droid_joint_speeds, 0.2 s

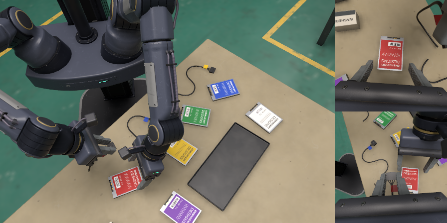R joints -5 62 43 65 -25 70 -71, 508 113 136, -21 46 -86, 91 42 0, 23. L joints 2 44 -9 85 22 48 -99, 562 175 48, 12 -48 -87, -97 -25 0, 83. Torso joints 445. Camera 859 309 878, -51 -2 -86, 10 99 -8

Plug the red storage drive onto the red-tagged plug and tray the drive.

[0.00, 0.00, 0.00, 0.00, 0.00, 0.00, 0.00, 0.99, 0.09, 0.18, 0.06, 0.01, 0.04, -0.18, -0.11, 0.25, 0.000]
